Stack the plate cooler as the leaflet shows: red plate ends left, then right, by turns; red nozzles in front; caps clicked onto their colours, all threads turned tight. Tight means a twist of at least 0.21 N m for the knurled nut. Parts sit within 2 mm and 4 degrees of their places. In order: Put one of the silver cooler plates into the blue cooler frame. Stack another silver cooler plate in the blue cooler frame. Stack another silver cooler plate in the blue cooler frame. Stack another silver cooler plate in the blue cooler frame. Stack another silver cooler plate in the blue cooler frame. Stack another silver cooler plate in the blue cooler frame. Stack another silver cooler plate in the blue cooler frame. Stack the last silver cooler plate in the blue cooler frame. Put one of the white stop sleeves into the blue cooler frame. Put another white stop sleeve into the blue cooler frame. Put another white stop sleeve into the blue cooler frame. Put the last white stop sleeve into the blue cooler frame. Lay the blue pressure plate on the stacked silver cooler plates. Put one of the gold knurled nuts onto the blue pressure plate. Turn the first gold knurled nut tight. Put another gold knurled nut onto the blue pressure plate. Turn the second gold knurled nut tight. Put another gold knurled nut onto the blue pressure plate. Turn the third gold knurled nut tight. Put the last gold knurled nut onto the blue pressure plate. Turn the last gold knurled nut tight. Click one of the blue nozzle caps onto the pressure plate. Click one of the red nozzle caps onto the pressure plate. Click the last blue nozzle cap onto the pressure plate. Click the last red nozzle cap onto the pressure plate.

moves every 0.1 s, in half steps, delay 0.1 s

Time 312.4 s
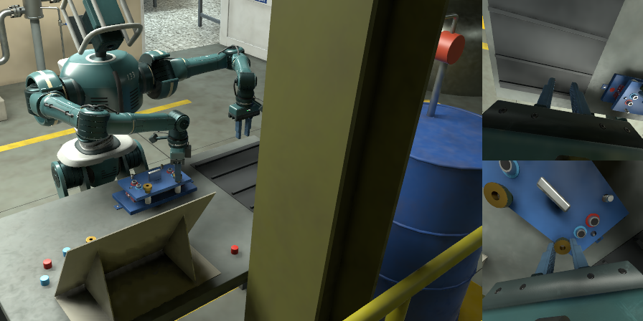C531 R460742631500600500515500599029e405668583 L516720672500600500422500438030e504670747

R497500500500568500500
R497500500500530500510
R497500500499488502509
R498500499499454502500
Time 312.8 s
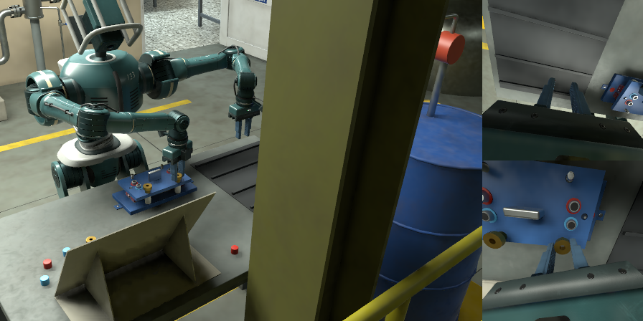C531 R460743631500600500552500585037e405668583 L516720672500600500422500438030e504670747

R500500500500418500500
R500500500502394501500
R500500500502384501500
R502500501500390500500
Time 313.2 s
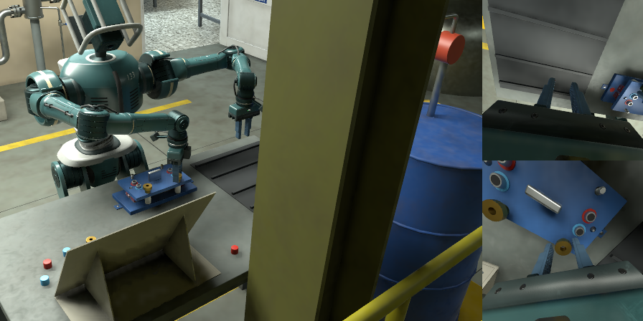C531 R460743631499600500479500598038e405670582 L516720672500600500421500438030e504670747

R500500500500410500500
R500500500500438500500
R500500500500470500500
R500500500500490500500
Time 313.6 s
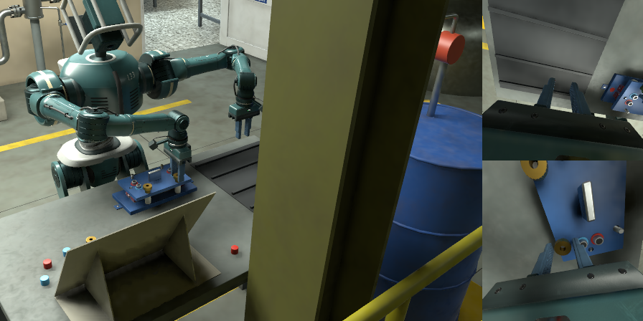C531 R460743631500600500436500577038e405671582 L516720672500600500421500438030e504670747

hold
hold
R500500500500526500488
R500500500500554500500
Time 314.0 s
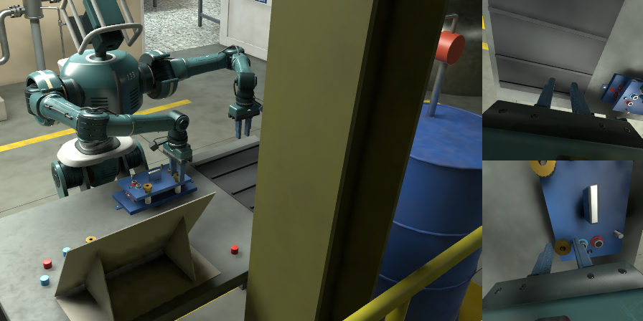C531 R460743631500600500436500577037e405671582 L516720672500600500421500438030e504670747

R500500500500582500500
R500500500500604500500
R502500501501616498500
R502500501500616497496
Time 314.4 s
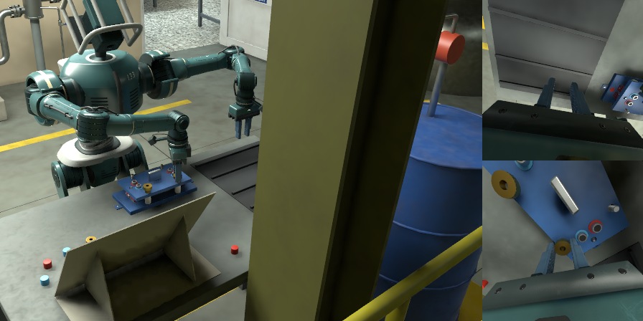C531 R460743631500600500509500600029e405670582 L516720672500600500421500438030e504670747

R500500500498618499500e502486504
R499500502500612500500
R500500500500464500500
hold
